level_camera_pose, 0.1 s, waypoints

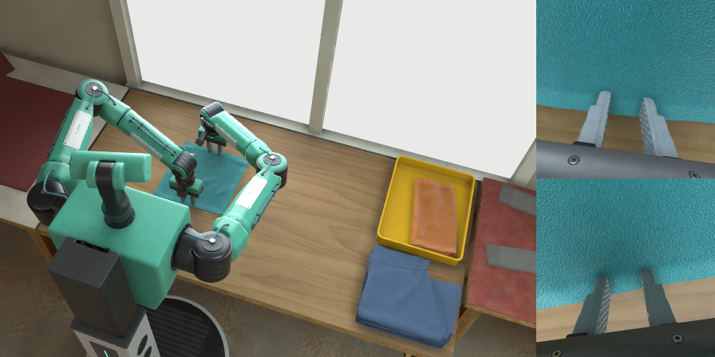R -151 1763 1418, 0 100 -1, -94 0 35, 31. L -235 1761 1184, 0 100 0, 93 0 -36, 30. Base. Camera 1780, 3 81 59, 100 -3 0
R462941605500600499406500535031 L441940546500600500593500464030 B500500500

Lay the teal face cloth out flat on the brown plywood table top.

R462942605500600499406500535030 L441941546500600499593500464030 B500501500
